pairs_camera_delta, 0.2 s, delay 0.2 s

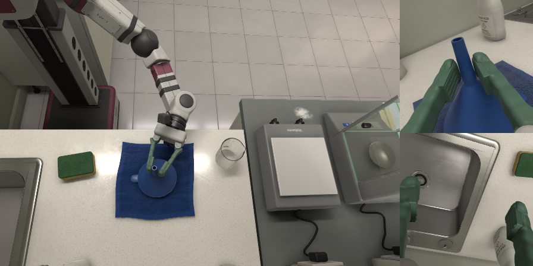R -511 28 507, -13 38 92, 99 0 14, 100. L -117 97 702, -32 87 -37, -94 -33 4, 16. Camera 796, 13 -38 -92

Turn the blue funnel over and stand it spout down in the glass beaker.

R: position x=+0 y=+0 z=+0 | L: position x=+1 y=-17 z=-21 rotation rx=+6.8 ry=+14.2 rz=+0.0 grip=-10
